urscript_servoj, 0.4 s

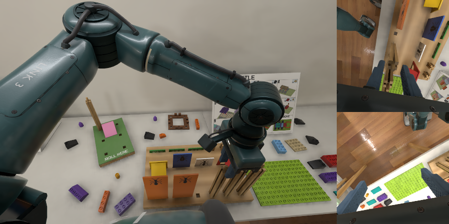R joints 38 111 -32 133 -73 83 -150, 270 -388 282, 1 1 -100, 0 100 1, 110. L joints 108 1 -105 101 105 -73 24, 341 -73 220, 0 0 -100, 95 33 0, 33. Torso joints 407. Base. Camera 110 23 583, 72 20 -66, 27 -96 0
servoj([0.6644, 1.9445, -0.5634, 2.3249, -1.2665, 1.4564, -2.6220]) # right
rq_move(0) # right
servoj([1.8767, 0.0203, -1.8334, 1.7616, 1.8333, -1.2720, 0.4223]) # left
rq_move(178) # left
set_torso([0.407])
set_base([0.000, 0.000, 0.0000])

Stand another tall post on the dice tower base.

servoj([0.6630, 1.9435, -0.5651, 2.3252, -1.2689, 1.4545, -2.6214]) # right
servoj([1.8287, -0.0018, -1.9028, 1.7561, 1.7757, -1.2049, 0.4380]) # left
set_torso([0.408])
